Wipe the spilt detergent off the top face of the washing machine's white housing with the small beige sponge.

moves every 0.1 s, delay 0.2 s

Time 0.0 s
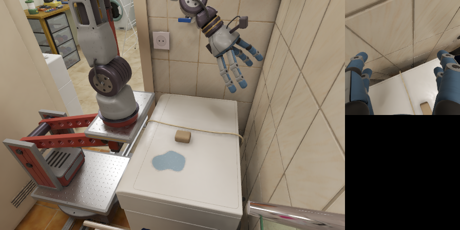C539 R550573387563572471446514417126t518426647i518574647m482574647r482426647e427487428

hold
R500501500
Re503495499
Re506489498
R500500500e508484497
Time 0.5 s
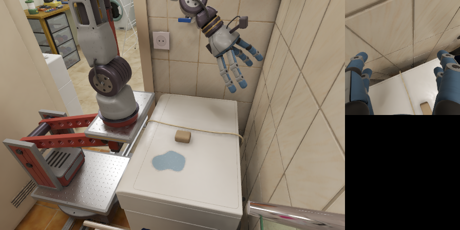C539 R550573387563572471446514417126t518426647i518574647m482574647r482426647e427487428

Re510482497
Re511482497
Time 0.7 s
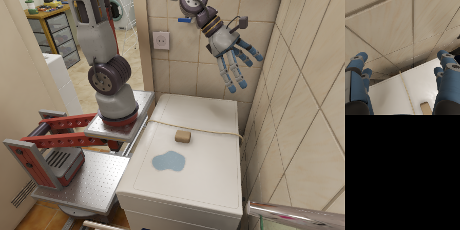C539 R550573387563572471446514417126t518426647i518574647m482574647r482426647e429483427

Re510483497
Re509485497
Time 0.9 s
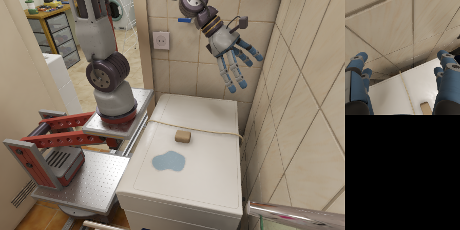C539 R550573387563572471446514417126t518426647i518574647m482574647r482426647e431479427

R500500500e506489498
R500499500e503494499
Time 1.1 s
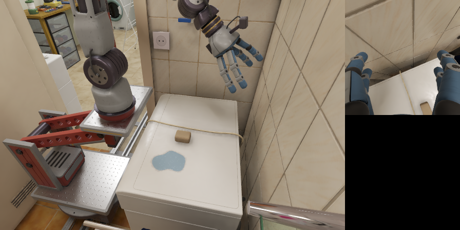C539 R550573387563572471446514417126t518426647i518574647m482574647r482426647e433476426

hold
hold
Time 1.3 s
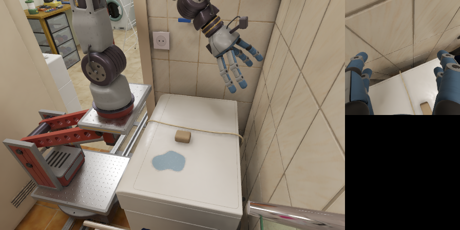C539 R550573387563572471446514417126t518426647i518574647m482574647r482426647e434474426

hold
R499498500
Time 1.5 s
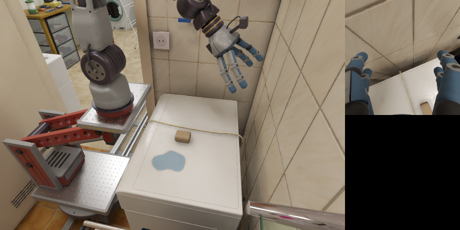C539 R550573387563572471446514417126t518426647i518574647m482574647r482426647e434474426

R499494500e499494500
R499488500e499488500
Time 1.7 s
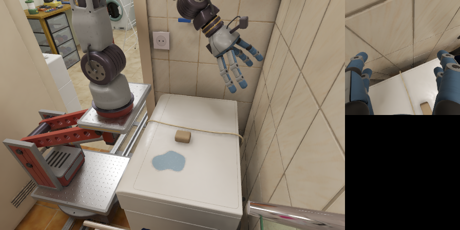C539 R550573387563572471446514417126t518426647i518574647m482574647r482426647e434474426

R499482500e499482500
R499478500e497480500
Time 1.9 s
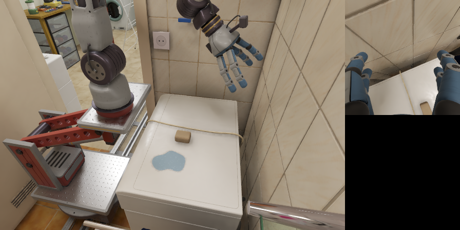C539 R549571387563572471446514417126t518426647i518574647m482574647r482426647e434472426

R498473500e495479501
R499474500e496479501
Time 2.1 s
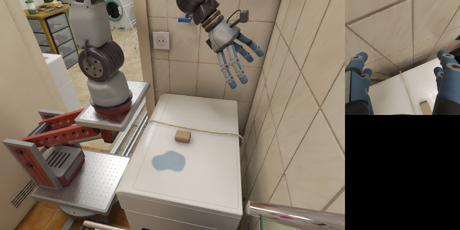C539 R549568387563572471446514417126t518426647i518574647m482574647r482426647e434470426

R499477500e498479500
R500479500e499479500
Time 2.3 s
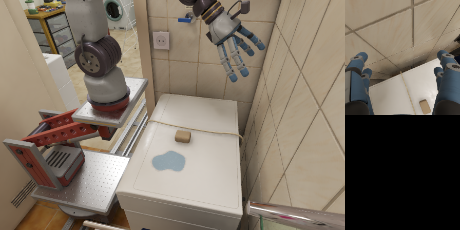C539 R549562387563572471446514417126t518426647i518574647m482574647r482426647e432466426

R499479500e499479500
R499479500e499479500
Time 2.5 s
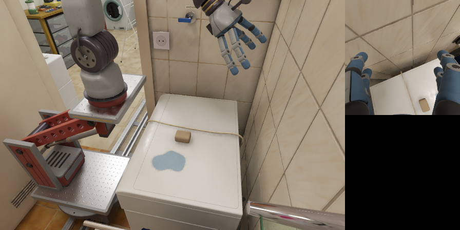C539 R548557387563572471446514417126t518426647i518574647m482574647r482426647e432461426

R499478500e499479500
R500478500e499479500
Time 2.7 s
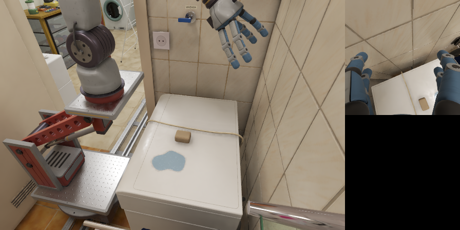C539 R548553387563572471446514417126t518426647i518574647m482574647r482426647e432457426

R500479500e499480500
R500480500e499481500
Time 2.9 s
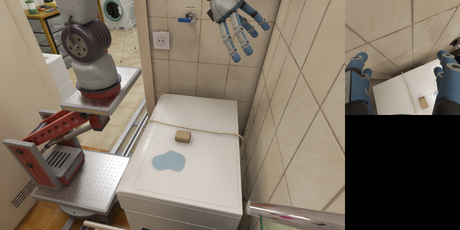C539 R548548387563572471446514417126t518426647i518574647m482574647r482426647e431452426

R500479500e498481500
R500479500e499481500
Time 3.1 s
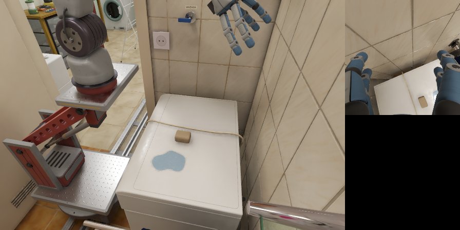C539 R548544387563572471446514417126t518426647i518574647m482574647r482426647e431448426

R501479500e499481500
R501479499e500482499
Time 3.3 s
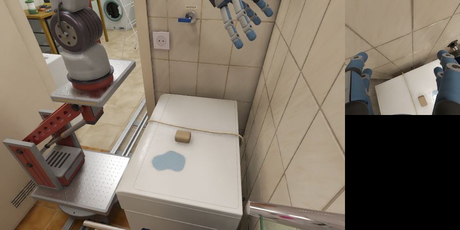C539 R548538387563572471446514417126t518426647i518574647m482574647r482426647e431442426

R502482499e501483499
R503488499e503487499
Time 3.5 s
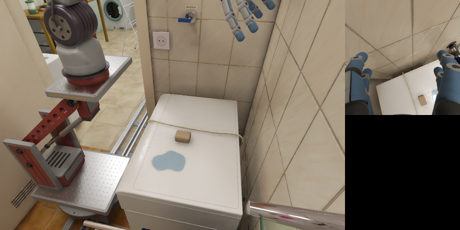C539 R548535387563572471446514417126t518426647i518574647m482574647r482426647e431440426

R504495499
hold
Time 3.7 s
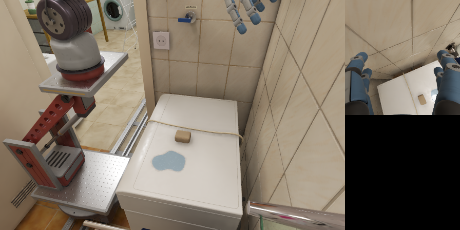C539 R548531387563572471446514417126t518426647i518574647m482574647r482426647e431437425

hold
hold
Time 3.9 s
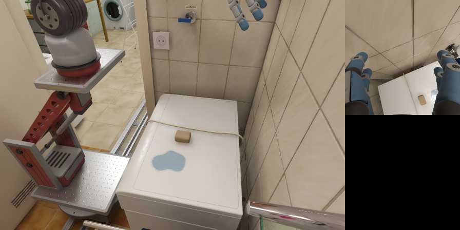C539 R550530386563572471446514417126t518426647i518574647m482574647r482426647e432435425

hold
R496508501500499501500t500501500i500499500m500499500r500501500
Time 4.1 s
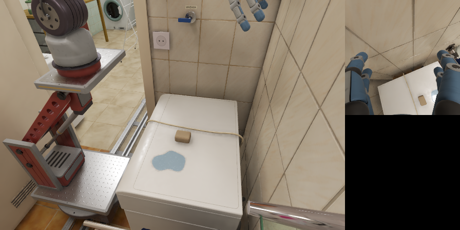C539 R550530386563572471446514417126t518426647i518574647m482574647r482426647e432435425

R491517502500497503500t500505500i500495500m500495500r500505500
R484530502501496505500t500508500i500492500m500492500r500508500
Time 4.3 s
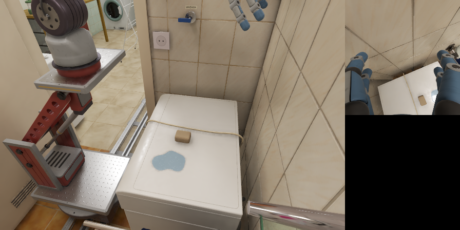C539 R550530386563572471446514417126t518426647i518574647m482574647r482426647e432435425

R479540503501495507500t500510500i500490500m500490500r500510500
R475547503501494508500t500510500i500490500m500490500r500510500
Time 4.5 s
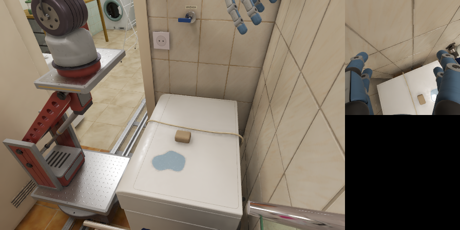C539 R547535387562574473448512415125t518429647i518570647m482570647r482430647e433436424

R474550504502493508500t500508500i500490500m500490500r500510500
R473551504502493508500t500506500i500489500m500489500r500511500
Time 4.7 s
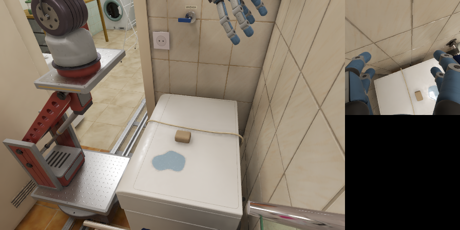C539 R543541387560576475450511414115t518434647i518565647m482565647r482435647e434436424

R474551504502493508500t500505500i500489500m500489500r500511500
R474551505502494508500t500506500i500489500m500489500r500511500
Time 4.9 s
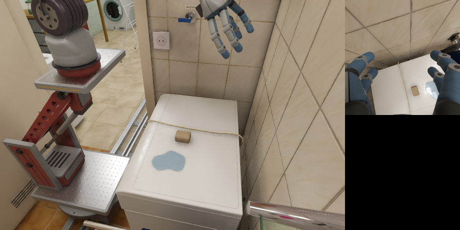C539 R536555388556580479455509411100t518442647i518558647m482558647r482442647e439438421

R474552505502494508500t500507500i500489500m500489500r500511500
R473552505501494508500t500508500i500496500m500496500r500504500
